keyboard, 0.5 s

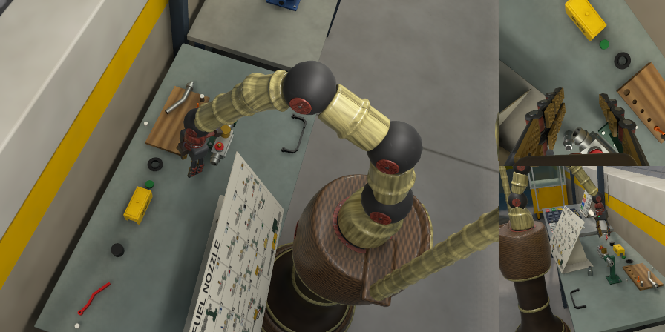R -78 1313 671, -12 99 4, -54 -10 84, 56. Base. Camera 1556, 8 89 45, 100 -9 0

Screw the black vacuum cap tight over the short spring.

> a87 f49 s89 i2 q39 l4
